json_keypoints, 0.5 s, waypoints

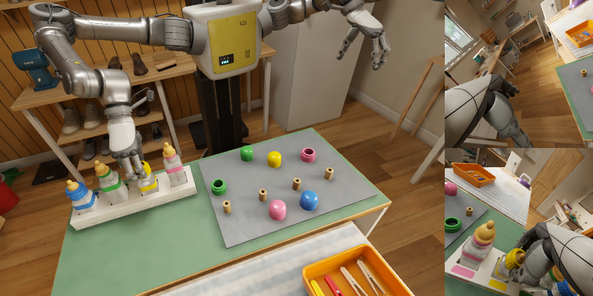R 512 -506 970, 0 0 -100, 96 -27 0, 40, tips 14 23 134, 26 79 135, 6 80 135, -11 46 60. L 530 241 1096, 0 0 -100, -96 -29 0, 104, tips 9 10 133, 25 -112 135, 7 -113 135, -11 -113 131. Base. Camera 1024 -445 1413, -70 26 -66, 42 90 -9
{"right": {"points": [512.0, -506.4, 1090.2, 482.7, -498.2, 970.3, 540.6, -514.3, 970.1], "thumb": [14.1, 22.9, 133.7], "index": [25.9, 78.6, 134.7], "middle": [6.5, 79.9, 135.3], "ring": [-11.1, 46.3, 59.9]}, "left": {"points": [530.2, 240.9, 1216.1, 471.1, 223.4, 1095.9, 589.5, 259.1, 1096.2], "thumb": [8.8, 9.9, 133.1], "index": [24.9, -112.5, 134.8], "middle": [6.5, -112.6, 135.3], "ring": [-11.4, -113.3, 131.3]}, "base": [0.0, 0.0, 0.000]}

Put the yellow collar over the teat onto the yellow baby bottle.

{"right": {"points": [511.5, -506.2, 1082.7, 489.5, -500.2, 962.7, 533.0, -512.3, 962.7], "thumb": [13.1, 35.9, 131.3], "index": [24.7, 73.7, 134.1], "middle": [6.9, 73.0, 133.8], "ring": [-11.1, 46.3, 59.8]}, "left": {"points": [530.0, 241.4, 1216.1, 471.0, 223.7, 1095.9, 589.4, 259.5, 1096.2]}, "base": [-0.1, 0.1, 0.000]}
